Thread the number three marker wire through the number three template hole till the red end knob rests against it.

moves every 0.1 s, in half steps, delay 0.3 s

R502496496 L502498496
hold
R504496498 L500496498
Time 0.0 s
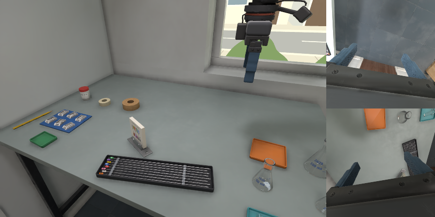C530 R555545371500600500467500406110e681480356 L483538241500600500467500406110e479500116

hold
R506498500
R508498501500502502500
R508496501
R510496503500502500500e490492499
R510498503500502500500e492492499
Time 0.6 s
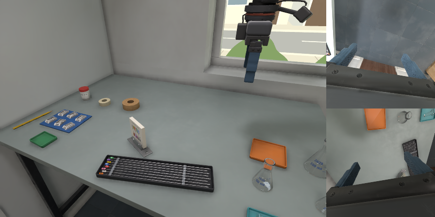C530 R556545372500600500466500406110e683482356 L483538241500600500467500406110e479500116

R512498503500502502500e496500502
R514500505498504502500e498504502
R514500505498504502500e496504502
R516500505e498504502
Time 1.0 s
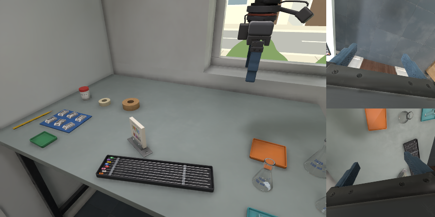C530 R557545372499600500465499406110e684481356 L483538241500600500467500406110e479500116

R516500505498504502500e500504502
R518502505
R517502507498504502500
R517502507498504502500
